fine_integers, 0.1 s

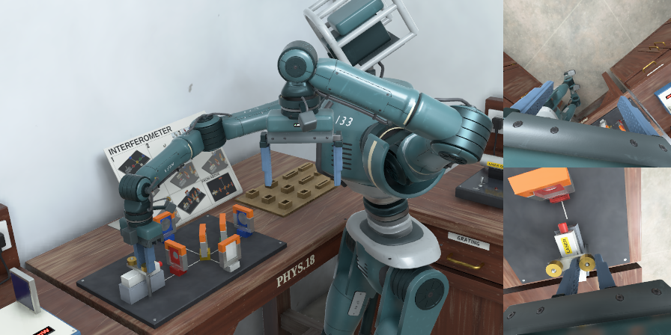R 588 -103 956, 0 0 -100, -47 88 0, 27. L 360 378 1329, 0 1 -100, 89 -46 0, 110. Base. Camera 794 1427 1824, -29 -88 -38, -94 33 -7
58814,-10292,95615,-7554,30483,67,2668,36022,37801,132904,-26818,-16238,-123,11000,0,0,0

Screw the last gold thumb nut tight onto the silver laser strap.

58808,-10286,95607,-7521,30492,67,0,36022,37801,132905,-26818,-16238,-124,11000,1,0,-1
